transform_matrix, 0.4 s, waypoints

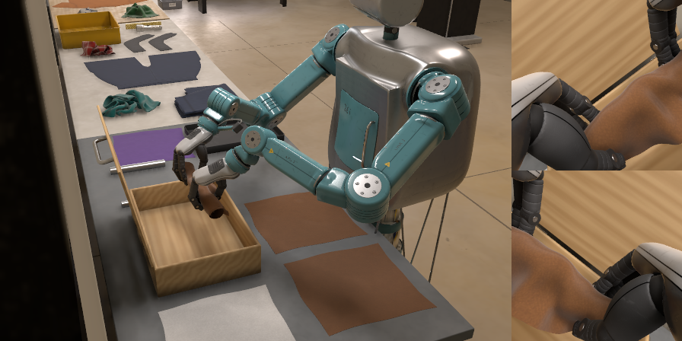R 578 -67 1007, 10 21 -97, 98 12 13, 17, tips 16 26 124, 21 59 126, 4 55 126. L 574 54 1007, 10 -21 -97, -99 8 -12, 21, tips 18 -21 125, 22 -59 127, 1 -56 126. Base. Camera 861 1183 1736, -31 -82 -48, -94 35 0
right matrix: -0.141 0.985 0.100 0.578 0.970 0.117 0.211 -0.067 0.196 0.127 -0.972 1.007; gripper: 0.017; thumb: 0.016 0.026 0.124; index: 0.021 0.059 0.126; middle: 0.004 0.055 0.126
left matrix: -0.106 -0.989 0.104 0.574 -0.975 0.082 -0.207 0.054 0.196 -0.124 -0.973 1.007; gripper: 0.021; thumb: 0.018 -0.021 0.125; index: 0.022 -0.059 0.127; middle: 0.001 -0.056 0.126
base: 0.000 0.000 0.000

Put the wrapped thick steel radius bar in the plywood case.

right matrix: -0.147 0.930 0.336 0.672 0.975 0.078 0.209 -0.068 0.168 0.358 -0.918 0.951; gripper: 0.002; thumb: 0.020 0.064 0.109; index: 0.019 0.032 0.114; middle: 0.005 0.040 0.118
left matrix: -0.191 -0.926 0.325 0.673 -0.970 0.126 -0.210 0.053 0.153 -0.355 -0.922 0.950; gripper: 0.007; thumb: 0.019 -0.064 0.109; index: 0.019 -0.032 0.114; middle: 0.005 -0.042 0.119
